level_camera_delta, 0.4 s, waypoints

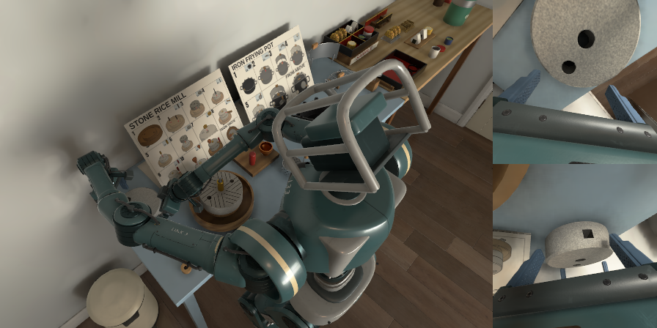R -287 980 553, -62 78 6, -11 -1 -99, 109. L -428 972 570, 9 100 -2, -12 -1 -99, 110. Base. Camera 1032, 1 80 60, 100 -1 0

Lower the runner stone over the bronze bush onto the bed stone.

R500506500500500500500 L500506500 B500500500
